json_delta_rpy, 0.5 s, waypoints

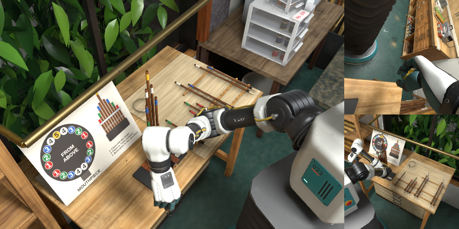R 364 -257 216, 15 -20 -97, 1 98 -20, 13, tips 14 33 125, 23 61 125, 6 61 125, -10 41 66, -22 39 59. Base. Camera 570 144 1136, -33 -56 -76, -86 50 0

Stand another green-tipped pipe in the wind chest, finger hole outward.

{"arm": {"position": {"x": 0.1, "y": 0.3, "z": 0.1}, "thumb": {"thumb_x": 0.1, "thumb_y": 0.3, "thumb_z": 0.0}, "index": {"index_x": -0.1, "index_y": -0.8, "index_z": 0.0}, "middle": {"middle_x": 0.0, "middle_y": -0.2, "middle_z": 0.0}, "ring": {"ring_x": 0.0, "ring_y": 0.2, "ring_z": -0.3}, "little": {"little_x": 0.2, "little_y": 0.1, "little_z": 0.0}}, "base": {"forward": -104.8, "left": -55.0, "turn_left": -7.0}}
